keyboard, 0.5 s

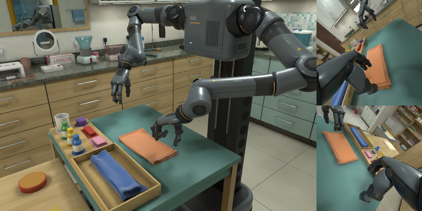R -178 413 1082, -1 100 0, -41 0 -91, 70, tips 17 3 123, 27 90 124, 6 90 124, -13 40 66. L 22 471 786, -11 99 6, 85 13 -52, 56, tips 17 -10 123, 27 -83 125, 6 -83 125, -13 -40 67. Base. Camera 544, -1 39 92, 100 2 0

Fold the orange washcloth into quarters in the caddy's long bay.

R> x1 L> a11 f22 s10 e18 l1 x1
